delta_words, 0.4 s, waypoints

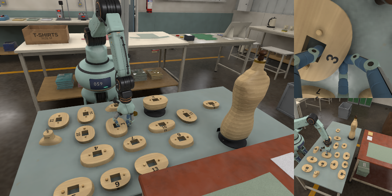R -92 618 794, 1 100 1, 93 -2 37, 29, tips 0 -49 147, 9 5 146, -7 5 146. Base. Camera 635, 2 49 87, 100 -3 0

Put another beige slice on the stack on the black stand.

R up 3 away 1 tipaway 0 close 3t500526495i474485482m525485480 B499500500
